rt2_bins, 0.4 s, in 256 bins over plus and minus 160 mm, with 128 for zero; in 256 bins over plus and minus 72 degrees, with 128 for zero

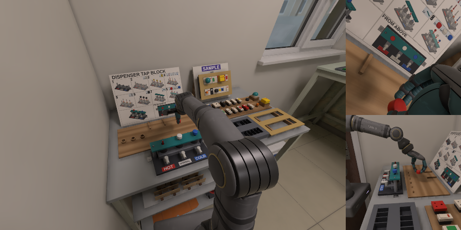R 541 10 86, 1 0 -100, 99 -15 1, 18, tips 13 24 104, 18 54 105, 3 56 105. Camera 24 142 537, 77 -15 -62, -20 -98 0

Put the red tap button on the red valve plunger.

0 69 171 148 128 128 144 243 128 128 128 128 128 128 128 128 128
